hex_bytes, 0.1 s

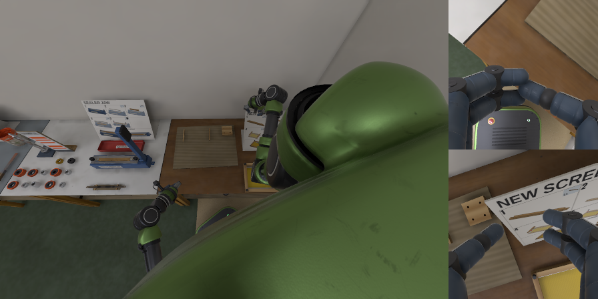R 178 684 617, 7 93 35, 98 0 -20, 41, tips 0 -30 145, 12 29 147, -12 29 147. L -274 773 192, -22 82 53, 82 -14 56, 0, tips 0 4 130, 12 -4 131, -12 -4 131. Base. Head -37 62. Camera 1794, 0 88 47, 100 0 0

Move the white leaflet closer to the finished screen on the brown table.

89A88183D7B974C92EAC6800800800800800800800800800800800800800800800FFA800800800800800800800800800800800800800800
